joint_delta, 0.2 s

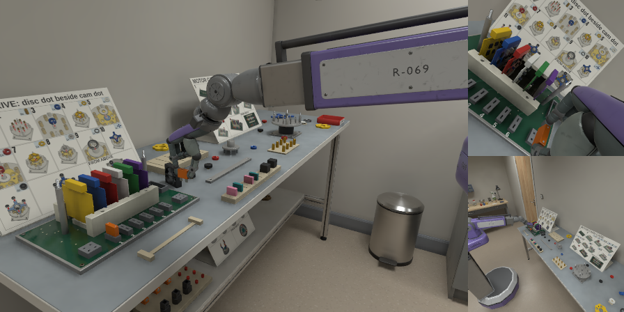R joints 14 80 65 1 -43 -3, 684 -138 108, 0 -1 -100, 98 -20 0, 7, tips 15 27 122, 15 66 123, 7 32 71, -8 28 65, -17 31 57. Torso joints 704. Base. Camera 336 520 394, 30 -90 -32, -95 -32 2

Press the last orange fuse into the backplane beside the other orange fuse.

R436502515449499590493t502516494i503481495m500500500r500500499l501499501 B500500500
